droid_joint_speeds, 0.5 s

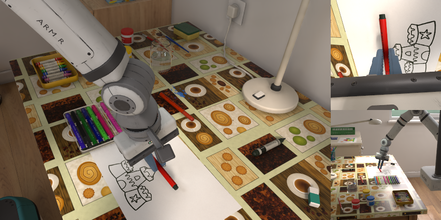R joints -62 39 104 17 26 45, 303 527 792, -2 24 -97, 5 -97 -24, 10. Torso joints 427. Camera 636 333 1263, -65 41 -64, 51 86 3

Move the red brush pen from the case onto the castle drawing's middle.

[0.03, 0.09, -0.04, 0.03, -0.03, -0.07, 0.77, 0.000]
